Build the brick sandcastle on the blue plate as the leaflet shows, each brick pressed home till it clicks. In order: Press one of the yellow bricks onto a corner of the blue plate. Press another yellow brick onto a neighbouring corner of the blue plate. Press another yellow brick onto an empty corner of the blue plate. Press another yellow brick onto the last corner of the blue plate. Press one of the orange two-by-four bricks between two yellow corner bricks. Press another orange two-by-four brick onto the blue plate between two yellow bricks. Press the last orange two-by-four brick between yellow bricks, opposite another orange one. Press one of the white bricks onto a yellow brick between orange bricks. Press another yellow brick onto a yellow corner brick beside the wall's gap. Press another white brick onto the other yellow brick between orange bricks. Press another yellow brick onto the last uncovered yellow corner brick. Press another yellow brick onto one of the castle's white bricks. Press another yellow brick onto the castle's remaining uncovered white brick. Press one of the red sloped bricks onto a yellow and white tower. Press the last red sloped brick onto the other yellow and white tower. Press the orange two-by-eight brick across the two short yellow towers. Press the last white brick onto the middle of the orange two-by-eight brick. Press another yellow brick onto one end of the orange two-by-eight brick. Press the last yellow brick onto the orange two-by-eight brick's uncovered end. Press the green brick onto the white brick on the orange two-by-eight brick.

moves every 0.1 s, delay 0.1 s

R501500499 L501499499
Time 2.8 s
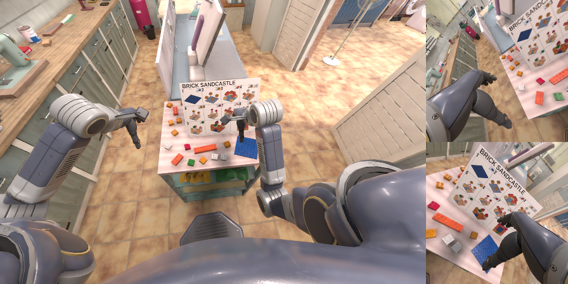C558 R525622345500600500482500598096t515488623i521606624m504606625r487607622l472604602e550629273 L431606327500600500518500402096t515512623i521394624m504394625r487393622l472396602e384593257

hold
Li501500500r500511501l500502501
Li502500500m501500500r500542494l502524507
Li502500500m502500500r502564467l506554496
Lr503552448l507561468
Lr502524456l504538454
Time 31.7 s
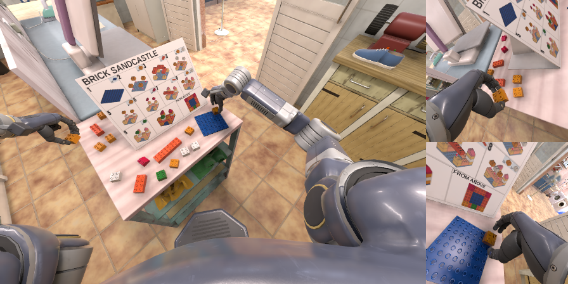C558 R504620377499600501461499592045t515516624i524576625m507576625r490541561l478539555e579591312 L373606320500600501491501400025t516473624i523433625m506433625r490457556l478458551e380592229

R537485471r500501503 L553490482500512500500t504462483e504505494
R535493472r500500502 L555492486500512499500e503504499
R529497477l500500502 L556493489499512499500e501503505
R519499484 L556495493499512499500e500502511
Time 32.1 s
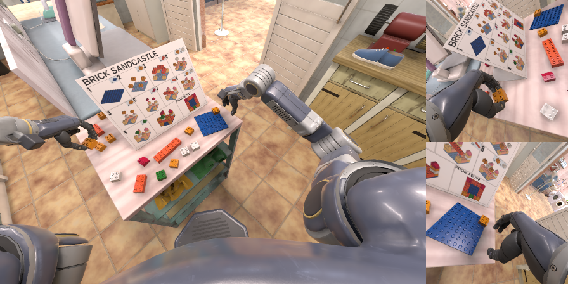C558 R518614366499600501461498592048t515516624i524578625m507579625r490541564l479539557e590593304 L395602313500600501473501404025t516473624i523433625m506433625r490457556l478458551e381595226

R511499490r500499501l500500502 L555496497500512499500e499500516
R505499495 L555498500500512499500e498498521
Rr500499501 L556499503500512500500
L555500507500511500500
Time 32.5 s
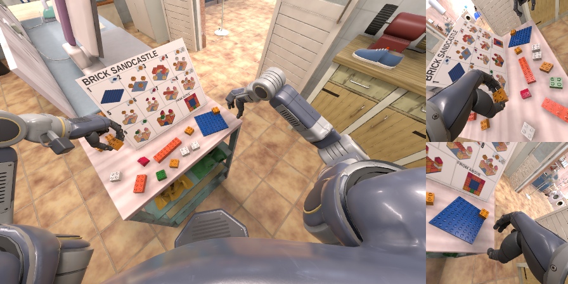C558 R522614362499600501461499592048t515515624i524578625m507579625r490540566l479539559e594594299 L419601313500600500456500410025t516473624i523433625m506433625r490457556l478458551e381595232

L554501509500511500500
L553503512500512499500
L553504516500512499500e507493544
L551506520500511500500e510491546
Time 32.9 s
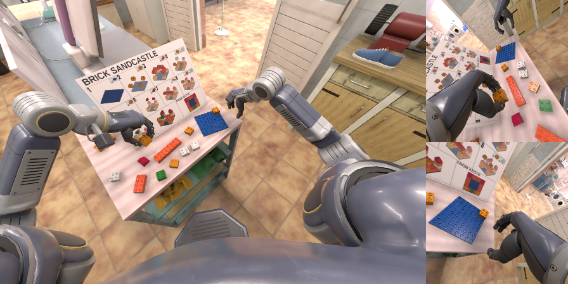C558 R522614362499600501461499592048t515515624i524578625m507579625r490540566l479539559e594594299 L443602318500600500441500419025t516473624i523433625m506433625r490457556l478458551e382594249

L549507523501511500500e515493546
L546509527501511499500e520496544
L543511531501511499500t503462483e523496541
L538513535501512500500e525495538
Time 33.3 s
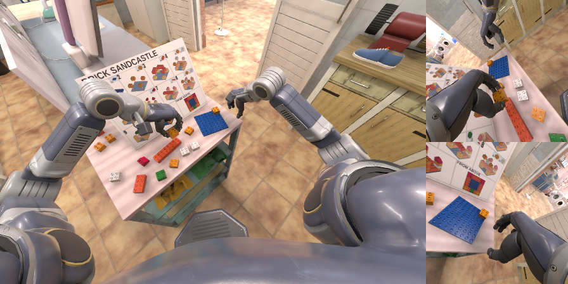C558 R522614362499600501461499592048t515515624i524578625m507579625r490540566l479539559e594594299 L464605329500600499428500430025t516473624i523433625m506433625r490457556l478458551e387590269

L534515539501512500500e527495534
L527517543500511499500
L520518546501511499500
L513519548501511500500
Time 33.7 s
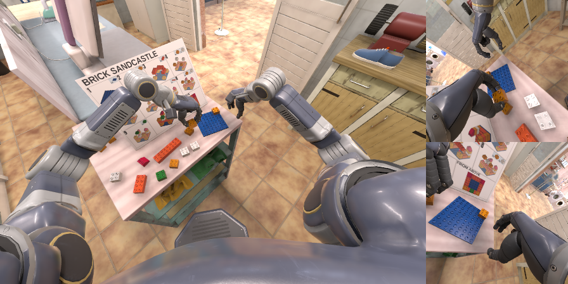C558 R522614362499600501461499592048t515515624i524578625m507579625r490540566l479539559e594594299 L477612346500600499417499444025t515473624i523433625m506433625r490457556l478458551e399588284

L506520548501511500500
L500519541501509499500
L496517531501507499500
L495514517
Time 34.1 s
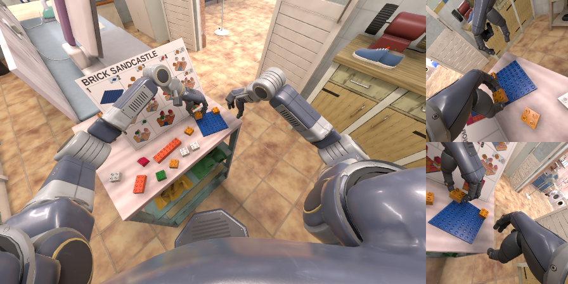C558 R522614362499600501461499592048t515515624i524578625m507579625r490540566l479539559e594594299 L480621365500600499410499457025t515473624i523433625m506433625r490457556l478458551e411586294

L497511505
L499507499
hold
hold
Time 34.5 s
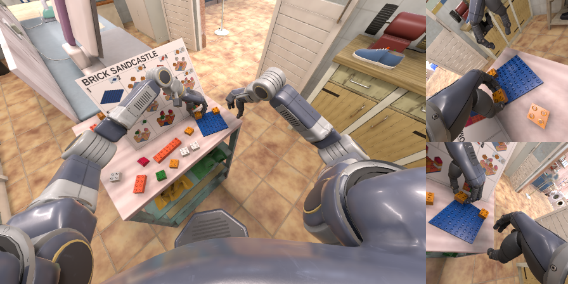C558 R522614362499600501461499592048t515515624i524578625m507579625r490540566l479539559e594594299 L480625368500600500409500459025t515473624i523433625m506433625r490457556l478458551e415587296

hold
L499499499
hold
L498499498e498497501
L498499498
R499499499
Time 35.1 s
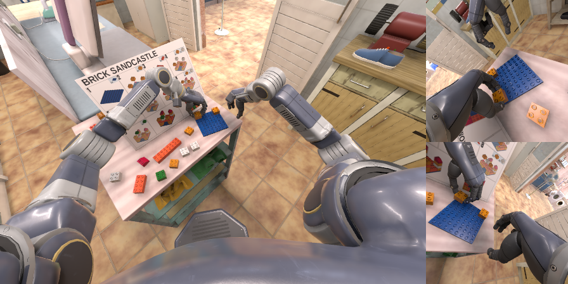C558 R522614362499600501461499592048t515515624i524578625m507579625r490540566l479539559e594594299 L479625368500600500409500459025t515473624i523433625m506433625r490457556l478458551e414586296

L499499499
hold
hold
L500501498
L501503498
